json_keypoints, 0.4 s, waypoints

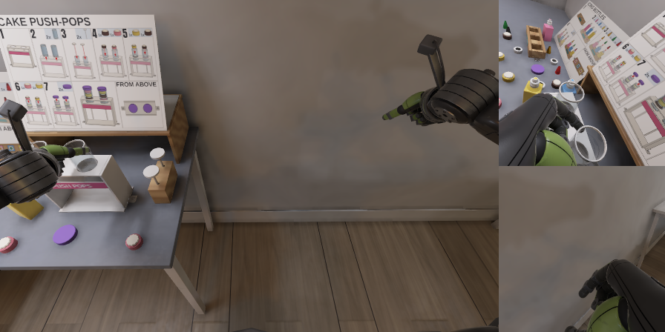R 519 -452 1048, 57 19 -80, 32 -95 0, 26, tips 15 18 124, 15 75 126, 6 43 74, -10 40 66, -21 39 59. L 572 326 998, 77 -30 -57, -24 -96 17, 27, tips 14 -18 124, 14 -74 125, 6 -45 63, -10 -43 56, -22 -41 51. Base. Head -10 48. Camera 100 -14 1401, 65 -12 -75, -17 -98 0
{"right": {"points": [450.2, -475.9, 1143.4, 511.6, -430.7, 1047.9, 526.1, -474.2, 1047.7], "thumb": [14.8, 18.4, 123.9], "index": [15.1, 75.0, 125.8], "middle": [6.5, 43.4, 74.1], "ring": [-9.9, 40.4, 65.9], "little": [-21.3, 38.9, 59.3]}, "left": {"points": [480.3, 361.5, 1066.4, 566.8, 303.6, 1002.3, 578.2, 348.4, 994.4], "thumb": [14.0, -17.6, 124.4], "index": [14.4, -74.1, 125.2], "middle": [6.3, -44.8, 63.1], "ring": [-9.7, -43.0, 55.6], "little": [-21.6, -41.5, 51.1]}, "base": [0.0, 0.0, 0.000], "head": [-0.175, 0.842]}

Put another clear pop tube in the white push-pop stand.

{"right": {"points": [450.1, -476.3, 1143.3, 511.4, -430.9, 1047.8, 526.2, -475.0, 1047.7], "thumb": [14.6, 17.8, 123.6], "index": [15.1, 74.9, 125.8], "middle": [6.6, 43.4, 73.3], "ring": [-10.0, 40.5, 65.0], "little": [-20.8, 39.0, 59.8]}, "left": {"points": [480.4, 360.4, 1066.7, 566.6, 302.7, 1001.8, 578.2, 348.5, 994.0], "thumb": [14.1, -15.5, 124.4], "index": [14.4, -76.4, 125.3], "middle": [6.3, -44.8, 63.0], "ring": [-9.9, -42.4, 55.9], "little": [-20.8, -40.6, 51.9]}, "base": [-0.1, -0.5, 0.000]}
